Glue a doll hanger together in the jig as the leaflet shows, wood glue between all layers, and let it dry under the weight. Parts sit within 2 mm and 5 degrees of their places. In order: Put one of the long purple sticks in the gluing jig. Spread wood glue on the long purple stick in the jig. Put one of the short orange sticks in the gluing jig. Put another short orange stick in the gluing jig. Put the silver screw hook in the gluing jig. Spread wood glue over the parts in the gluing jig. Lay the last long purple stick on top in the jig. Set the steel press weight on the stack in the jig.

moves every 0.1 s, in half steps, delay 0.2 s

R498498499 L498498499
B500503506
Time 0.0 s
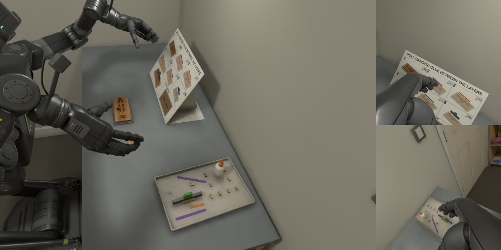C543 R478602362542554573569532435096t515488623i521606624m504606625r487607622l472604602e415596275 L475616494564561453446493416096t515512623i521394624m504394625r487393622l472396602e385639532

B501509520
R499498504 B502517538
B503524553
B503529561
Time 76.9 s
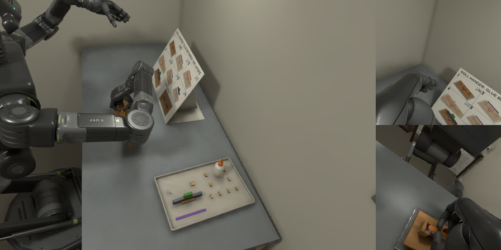C543 R448690467500600499402500479000t517536606i518556608m507545563r490543556l478541551e478646400 L441616536574561472470493405096t515512623i521394624m504394625r487393622l472396602e344639549

R501508498
R501508498
R501506496t502507497i502493495
R501504498t501505498i501495497
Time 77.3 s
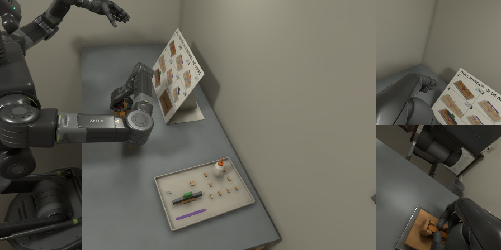C543 R448692467500600499402500479000t517536606i518556608m507545563r490543556l478541551e478647400 L441616536574561472470493405096t515512623i521394624m504394625r487393622l472396602e344639549

Rt500501499i500498499
R499502497t499499500i499501501
Rt500498500i500502500
Rt500498500i500503500
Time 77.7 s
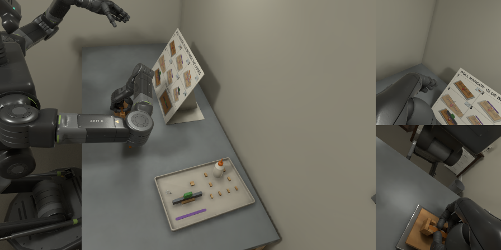C543 R448693467500600500402500478000t517535606i519556608m507545563r490543556l478541551e477648400 L441616536574561472470493405096t515512623i521394624m504394625r487393622l472396602e344639549

Rt500497501i499503500
Rt500497500i499504500r500500501
Rt500499500m500499505r500499502l501498503
R501496498m500499506r500498506l500498505
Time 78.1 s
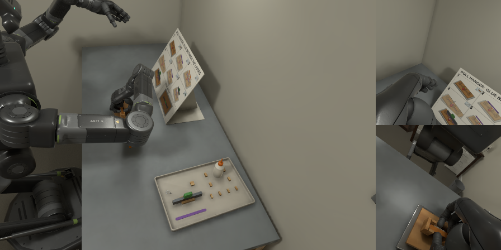C543 R448693467500600499402500478005t517533607i518559608m507545563r490543556l478541551e477648400 L441616536574561472470493405096t515512623i521394624m504394625r487393622l472396602e344639549

R501492498m500500506r500499504
R501488498m500500506r500499507
R499484497m500500502l501500502
R499484497m500500502r500499503e503486503
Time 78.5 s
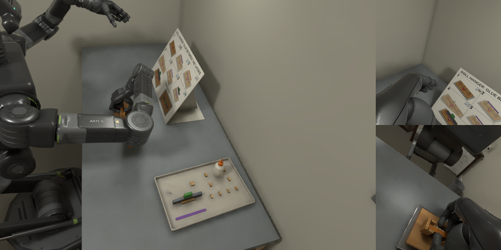C543 R448692467500600499402500479006t517532606i518561608m507544569r490541561l478539556e477648400 L441616536574561472470493405096t515512623i521394624m504394625r487393622l472396602e344639549

R499484497m500500502r500500502l500500502
R499486497r500500501l500500502
R499486496
R501486498m500500501
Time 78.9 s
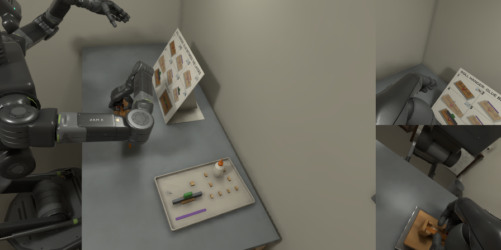C543 R448690467500600500402500478006t517532606i518562608m507544572r490540566l478539558e478646400 L441616536574561472470493405096t515512623i521394624m504394625r487393622l472396602e344639549

R501486498l500500501
R499486497
R499484497
R499484497
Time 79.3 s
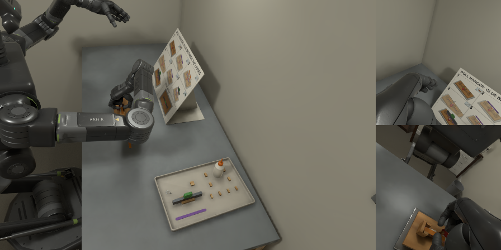C543 R448687467500600499402500479006t517532606i518562608m507544574r490540566l478539559e478645400 L441616536574561472470493405096t515512623i521394624m504394625r487393622l472396602e344639549

R499486497
R499490497
hold
R501496498
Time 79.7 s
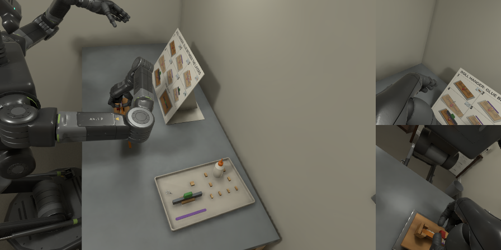C543 R448685467500600500402500478006t517532606i518562608m507544574r490540566l478539560e479644400 L441616536574561472470493405096t515512623i521394624m504394625r487393622l472396602e344639549

hold
hold
R501486492506500496500
R503476484513500494500
R507470471523500488500
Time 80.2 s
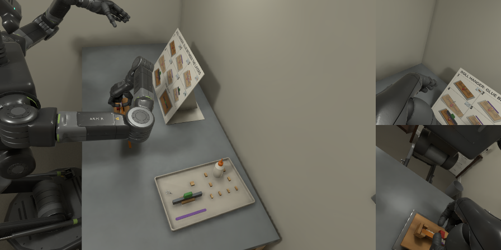C543 R448684467500600500402500478006t517532606i518562608m507544574r490540566l478539560e479643400 L441616536574561472470493405096t515512623i521394624m504394625r487393622l472396602e344639549

R510474457528500486500
R513478445530500480500
R517484436530500480500e513492401
R523492423523500480500e508490391
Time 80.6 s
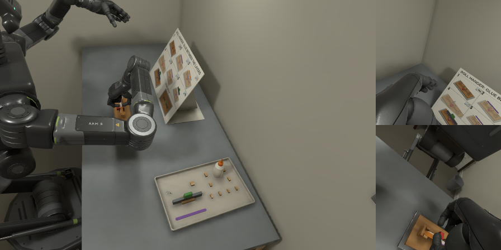C543 R450679461509598515403512479006t517532606i518562608m507544574r490540566l478539560e481641391 L441616536574561472470493405096t515512623i521394624m504394625r487393622l472396602e344639549

R528500412513502485500e502492391
R531510409498502493500e496496408
R533518412484502503500e492502428
R530526428475500513500e493504458
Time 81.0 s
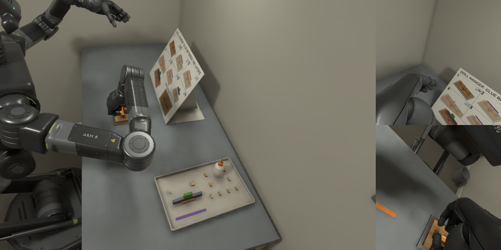C543 R455678446521594528405527483006t517532606i518562608m507544574r490540566l478539560e483640370 L441616536574561472470493405096t515512623i521394624m504394625r487393622l472396602e344639549

R525532441470502520500
R521540454472500522500
R516548463474500523500
R512550476481500519500
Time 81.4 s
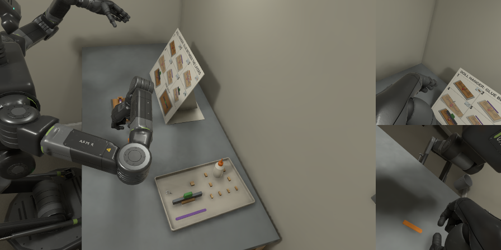C543 R461684432512598512403515480006t517532606i518562608m507544574r490540566l478539560e482640360 L441616536574561472470493405096t515512623i521394624m504394625r487393622l472396602e344639549

R505546485487500513500
R502528492494500506500
hold
hold
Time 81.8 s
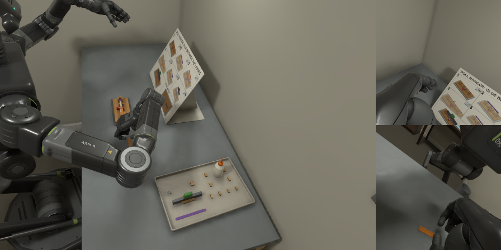C543 R462694427500600500402500479006t517532606i518562608m507544574r490540566l478539560e481645360 L441616536574561472470493405096t515512623i521394624m504394625r487393622l472396602e344639549

R498498499
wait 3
R498498499
hold
hold
R500500500
R500506500
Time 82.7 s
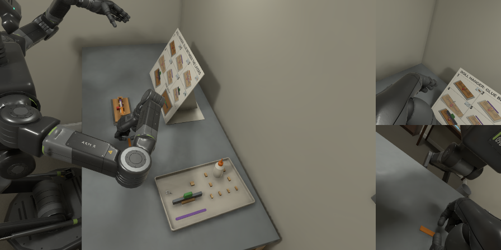C543 R462694427500600500402500479006t517532606i518562608m507544574r490540566l478539560e481646360 L441616536574561472470493405096t515512623i521394624m504394625r487393622l472396602e344639549

R498510499
R498510499500498500500
R498508499
R499508497
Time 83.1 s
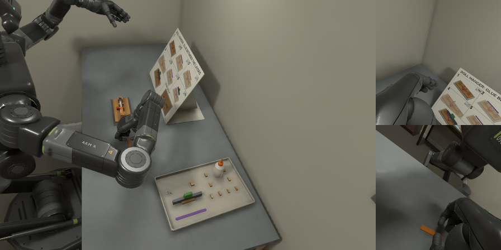C543 R462696427500600500402500479006t517532606i518562608m507544574r490540566l478539560e480647361 L441616536574561472470493405096t515512623i521394624m504394625r487393622l472396602e344639549

R499510497
R501510498
R500508500
R498508499
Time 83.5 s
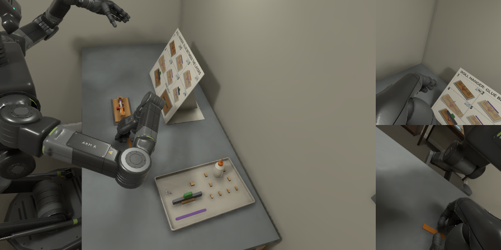C543 R462698427500600500402500478006t517532606i518562608m507544574r490540566l478539560e480648361 L441616536574561472470493405096t515512623i521394624m504394625r487393622l472396602e344639549

R498508499
R499508497
R499498497
R501496498i500501500
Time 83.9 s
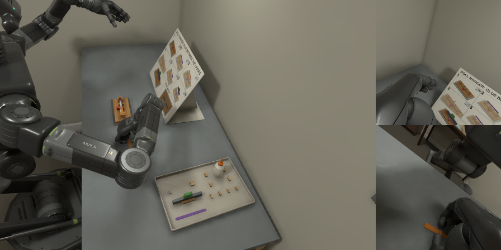C543 R462700427500600500402500478005t517532606i518561608m507544574r490540566l478539560e480648361 L441616536574561472470493405096t515512623i521394624m504394625r487393622l472396602e344639549

hold
hold
R498498499
hold
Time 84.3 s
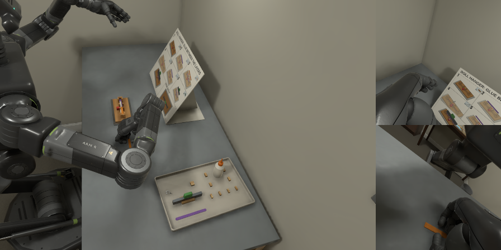C543 R462700427500600500402500478006t517532606i518562608m507544574r490540566l478539560e480648361 L441616536574561472470493405096t515512623i521394624m504394625r487393622l472396602e344639549

Rt500502500i500498500
Rt500505500i500495500
hold
Ri500495500
Ri500495500
Rt500497500i500499500
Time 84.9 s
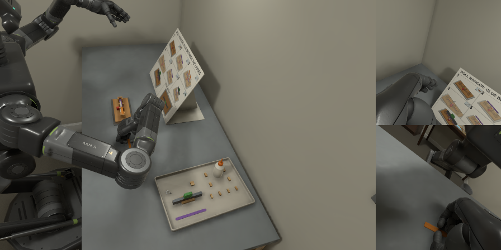C543 R462700427500600500402500478000t517537606i518558608m507544574r490540566l478539560e480648361 L441616536574561472470493405096t515512623i521394624m504394625r487393622l472396602e344639549

Rt501500498i501498498m500499499r500500499l501500499
Rt501503497i501496497m500500497r500500497l501500497
Rt501507496i501493496m500500497
Ri501493497m500500497r500500497l501500497
Rm500500497r500500497l501500498
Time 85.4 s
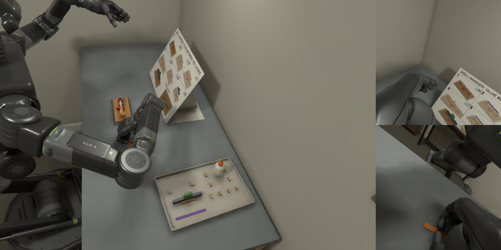C543 R462700427500600500402500478000t518535606i519556607m507544572r490540565l479539558e480648361 L441616536574561472470493405096t515512623i521394624m504394625r487393622l472396602e344639549

R499492497m500500497r500500497l500500498
R499482497m500500497r500500497l500500498
R501470498m500500497r500500497l500500498
R500464500
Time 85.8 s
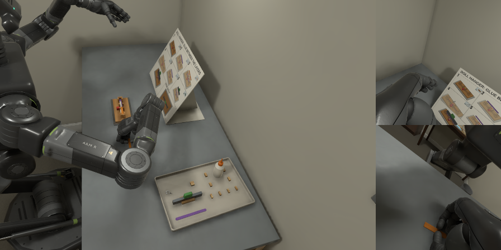C543 R462699427500600500402500478000t518535606i519555608m507544568r490540561l479539555e480648361 L441616536574561472470493405096t515512623i521394624m504394625r487393622l472396602e344639549

R498474499m500500497r500501498l500501498
R498488499
hold
Rm500501499r499501499l500501499
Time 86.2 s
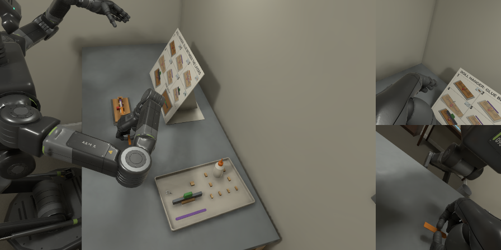C543 R462694427500600500402500478000t518535606i519555608m507544565r491540558l479540553e481646361 L441616536574561472470493405096t515512623i521394624m504394625r487393622l472396602e344639549

hold
R498488499501500498500
R495470503506500494500r500501499l500501499
R492452512513500487500
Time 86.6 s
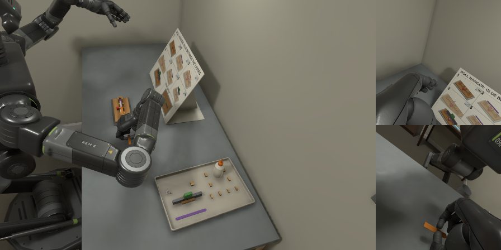C543 R462694427500600500402500478000t518535606i519555608m507545563r490541557l478541551e481646361 L441616536574561472470493405096t515512623i521394624m504394625r487393622l472396602e344639549

R485444527521500480500
R479446539527500475500
R474454548531500476500
R472462560532500479500e506484521
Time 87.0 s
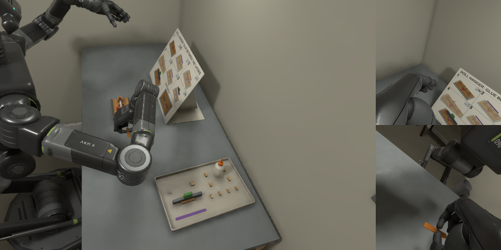C543 R461685432511599510403513479000t518535606i519555608m507545563r490542556l478542551e481643360 L441616536574561472470493405096t515512623i521394624m504394625r487393622l472396602e344639549

R468468574535498484500e506490533
R463476587531498489500e506498552
R462484597521498499500
R462492603508496509500
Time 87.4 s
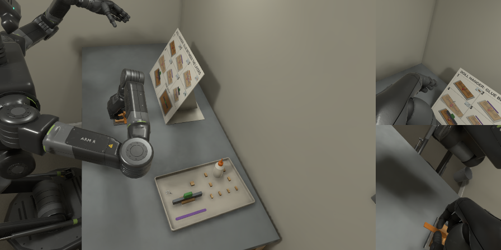C543 R456678446524592531406530483000t518535606i519555608m507545563r490542556l478542551e482640364 L441616536574561472470493405096t515512623i521394624m504394625r487393622l472396602e344639549

R464502604493496517500
R469510597479498520500
R473516584470500520500
R477522570467500519500
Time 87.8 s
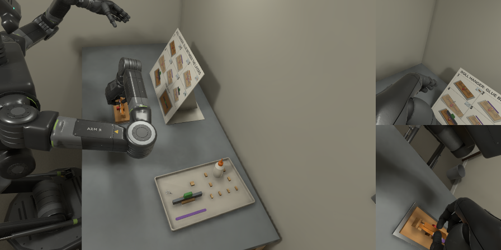C543 R448677466517593533405524482000t518535606i519555608m507545563r490542556l478542551e482642383 L441616536574561472470493405096t515512623i521394624m504394625r487393622l472396602e344639549

R481530559465500516500
R485536546468500515500e461504588
R490540530475500511500e467506563
R494534517486500506500
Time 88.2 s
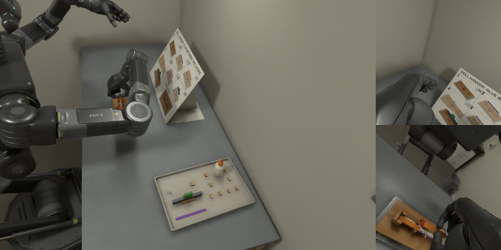C543 R444683480504599510403506478000t518535606i519555608m507545563r490542556l478542551e476643407 L441616536574561472470493405096t515512623i521394624m504394625r487393622l472396602e344639549

hold
hold
R501498496500500500500
hold
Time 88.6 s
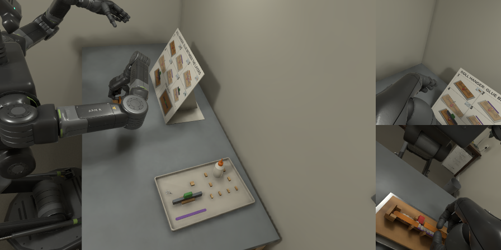C543 R443688483500600501403500478000t518535606i519555608m507545563r490542556l478542551e471644416 L441616536574561472470493405096t515512623i521394624m504394625r487393622l472396602e344639549

hold
hold
R499502497
R501506498
R501508498
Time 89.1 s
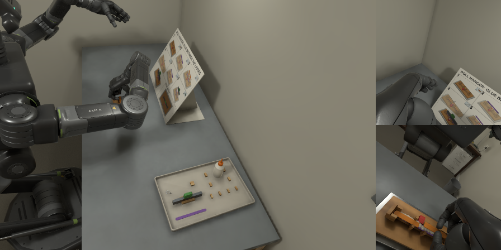C543 R443688483500600500403500478000t518535606i519555608m507545563r490542556l478542551e471644416 L441616536574561472470493405096t515512623i521394624m504394625r487393622l472396602e344639549

R501508498498500499500
R499508497
R499508497
R499506497
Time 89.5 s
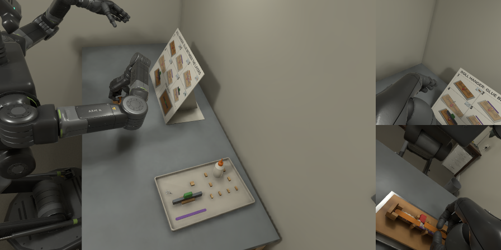C543 R443690483500600500402500478000t518535606i519555608m507545563r490542556l478542551e471645416 L441616536574561472470493405096t515512623i521394624m504394625r487393622l472396602e344639549

R501506498
R501506498
R501506498t500506498i501494497r500501500
Rt500502499i500498499
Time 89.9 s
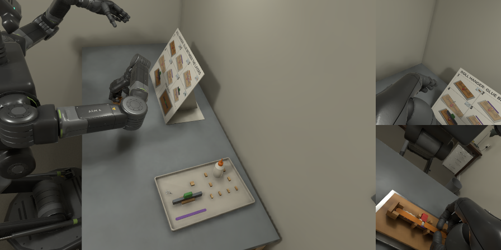C543 R443692483500600499403500478000t518535606i519555608m507545563r490542556l478542551e470646416 L441616536574561472470493405096t515512623i521394624m504394625r487393622l472396602e344639549

Rt500499500i500501500r500499500
Rt500498500r500499500
Rt500497500i500502500
Rt500497500i499503500
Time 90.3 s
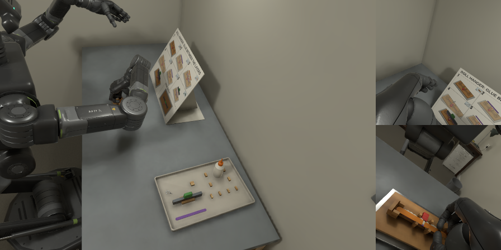C543 R443693483500600499403500478000t518535606i519556608m507545563r490543556l478542550e470646417 L441616536574561472470493405096t515512623i521394624m504394625r487393622l472396602e344639549

Ri499505500m500499503r500499502l500499502
Rt500500501m500499507r500499503l501498505
Rt500501500m500498507r500499507l500499504
R499494497m499500506l501498503
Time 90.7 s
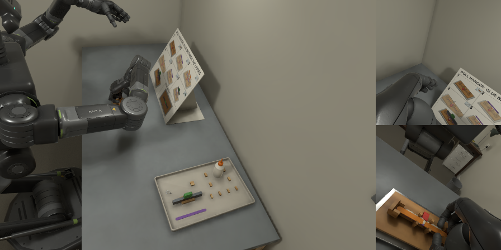C543 R443693483500600499403500478005t518532606i518559608m507545564r490541557l478542551e470646417 L441616536574561472470493405096t515512623i521394624m504394625r487393622l472396602e344639549

R499488497m499500504r500500504l500499504
R499486497r500500502l501499504
R501486498m500500502r500500502l500500503
R501486498r500500502
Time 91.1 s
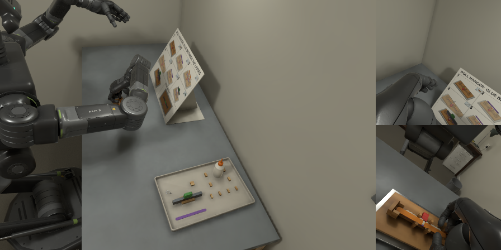C543 R443692483500600499403500478005t518533606i518562608m506543571r490540563l479539556e470646417 L441616536574561472470493405096t515512623i521394624m504394625r487393622l472396602e344639549

R501484498l500500501
R499484497
R499484497
R499486497
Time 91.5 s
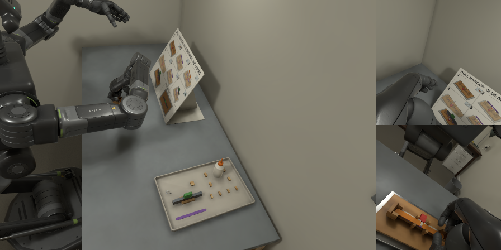C543 R443690483500600499403500478005t518533606i518562608m506543574r490540566l478539559e471645417 L441616536574561472470493405096t515512623i521394624m504394625r487393622l472396602e344639549

R499486497
R499486497
R499484497
R499484497
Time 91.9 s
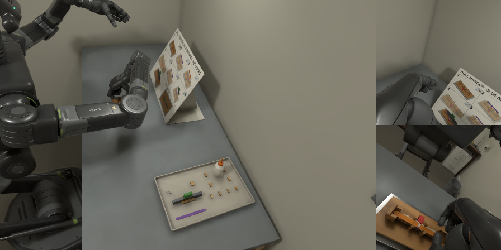C543 R443687483500600499402500478005t518533606i518562608m506543574r490540566l479539560e471644417 L441616536574561472470493405096t515512623i521394624m504394625r487393622l472396602e344639549

R499486497
hold
hold
hold
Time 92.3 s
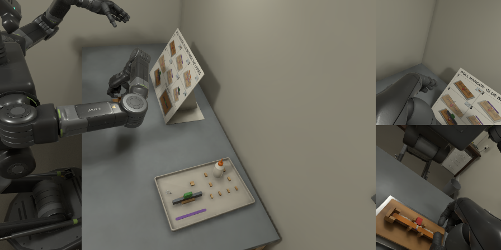C543 R443685483500600499403500478005t518533606i518562608m506543574r490540566l479539560e471643417 L441616536574561472470493405096t515512623i521394624m504394625r487393622l472396602e344639549

Rt502500501i500501501m500500501
Rt519510503i499511507m500501512r500500502
Rt539526497i498545509m498520541r499502525l501498509
Rt543543485i504567496m496570548r495537552l494516537
Rt527551472i506563481m499602517r492590538l484557541
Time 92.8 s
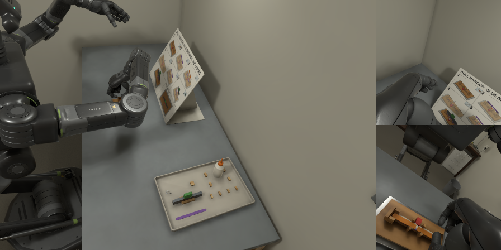C543 R443684483500600499403500478005t523534608i517565611m506543577r490540566l479539560e471643417 L441616536574561472470493405096t515512623i521394624m504394625r487393622l472396602e344639549

Rt502547468i509535480m501582489r494595507l479580515
Rt491530479i507512490l486565488
Rt491513491i504502499m500509493l495529483
Rt495497503i497486514m499487509r500499501l500508493
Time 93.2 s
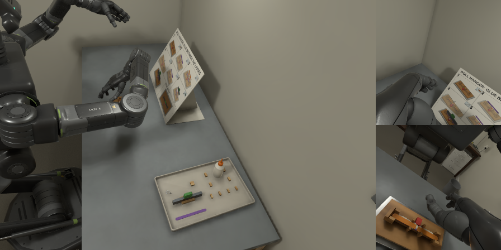C543 R443684483500600499403500478034t568589583i522639601m504639615r483620616l463591605e471643417 L441616536574561472470493405096t515512623i521394624m504394625r487393622l472396602e344639549

Rt494481512i491455528m499442518r501468515l502489508
Rt486467513i491425525m501406490r505420505l510446515
Rt474457505i495429511m503418456r507411464l517422488
Rt473462495m502458452r505441448l515438462
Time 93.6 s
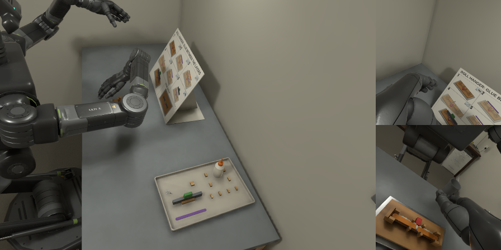C543 R443684483500600499403500478014t556596581i521624615m503625621r483629611l459618590e471643417 L441616536574561472470493405096t515512623i521394624m504394625r487393622l472396602e344639549

Rt479474494i501482497m501491474r502482464l512475460
Rt490488497m500499492
Rt496494498i501495499r500500495l500500494
R502492494503500499500t498497498i500496499l500500498
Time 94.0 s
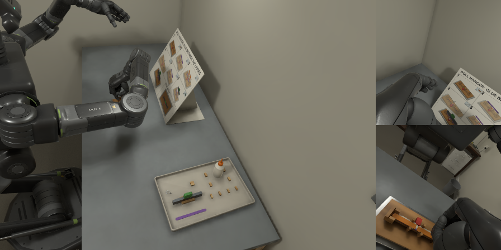C543 R443684483500600499403500478000t526550583i516554626m506544577r490540571l477539566e471643417 L441616536574561472470493405096t515512623i521394624m504394625r487393622l472396602e344639549

R507476485509504499500i500496499
R516464471516510497500e532486447
R524458451525516493500t499500500
R532462435530520493500
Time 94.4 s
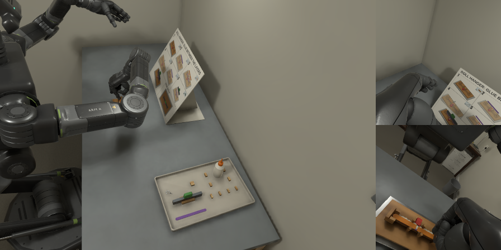C543 R443683482501600502402501478000t522544580i517549625m506543574r490540567l478539560e472642415 L441616536574561472470493405096t515512623i521394624m504394625r487393622l472396602e344639549

R539468426530524493500
R542476421529526495500
R545480418529528495500
R547484412527528494500e506502353
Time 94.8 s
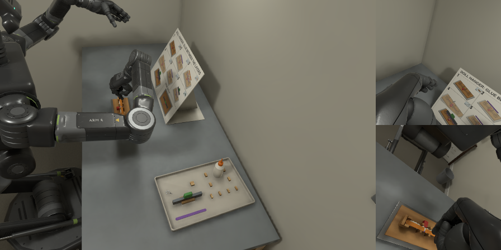C543 R450676472507598519401509492000t521544580i517548625m506543574r490540566l478539560e481641394 L441616536574561472470493405096t515512623i521394624m504394625r487393622l472396602e344639549

R550486409525530493500e492496348
R552488403523532495500
R555492400518534495500
R555494400516534497500
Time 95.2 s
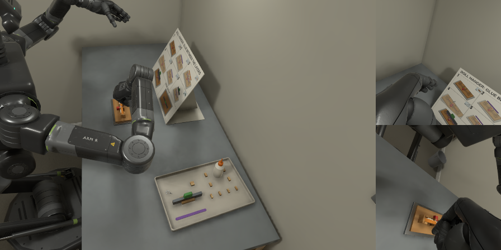C543 R458672458516593534401512511000t521544580i517548625m506543574r490540566l478539560e482642365 L441616536574561472470493405096t515512623i521394624m504394625r487393622l472396602e344639549

R557496401511534497500
R557498401508532501500
R559500401505534504500
R559502403502534507500
